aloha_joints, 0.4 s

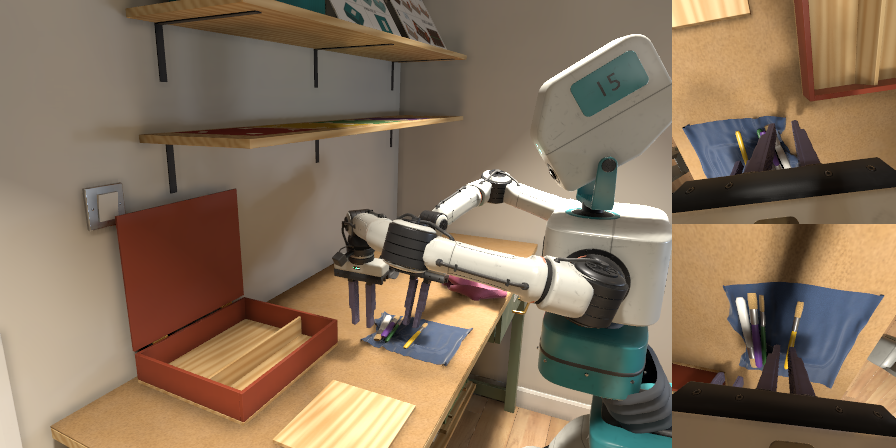R joints 105 19 -105 99 102 -62 -15, 448 26 44, 8 27 -96, -100 -2 -9, 15. L joints 105 23 -107 75 109 -80 -40, 545 111 60, 0 -7 -100, 100 1 0, 29. Torso joints 256. Base. Camera 30 1109 596, 49 -83 -25, -86 -51 -1
[1.826, 0.393, -1.865, 1.304, 1.897, -1.399, -0.706, 0.23, 1.831, 0.334, -1.840, 1.727, 1.776, -1.077, -0.262, 0.12, 0.256, 0.000, 0.000, 0.000]

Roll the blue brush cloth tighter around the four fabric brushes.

[1.827, 0.393, -1.865, 1.304, 1.897, -1.399, -0.706, 0.23, 1.785, 0.378, -1.866, 1.782, 1.656, -0.879, -0.230, 0.06, 0.255, 0.000, 0.000, 0.000]
